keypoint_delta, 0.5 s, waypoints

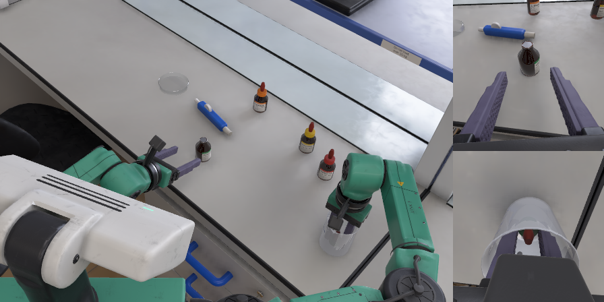R 295 922 603, 0 100 0, 78 0 -63, 25. L -53 875 789, 49 43 75, 84 0 -55, 56. Camera 949, 4 73 68, 100 -5 0

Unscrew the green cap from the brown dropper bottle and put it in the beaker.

R500508500520501486481501517 L489481483500501499500502499
